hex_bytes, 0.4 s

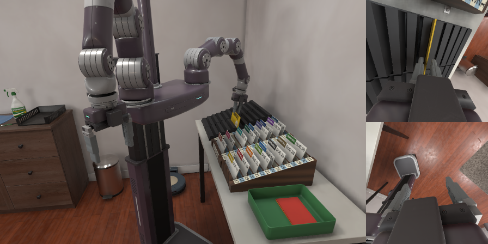R -202 277 526, 0 100 0, -64 0 -77, 94. L 340 512 1443, -18 98 -2, -98 -18 -6, 20. Base. Camera 671, -2 37 93, 100 5 0

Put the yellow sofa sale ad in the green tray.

8008008008008008000007FD8088E6800800800C9C800800800
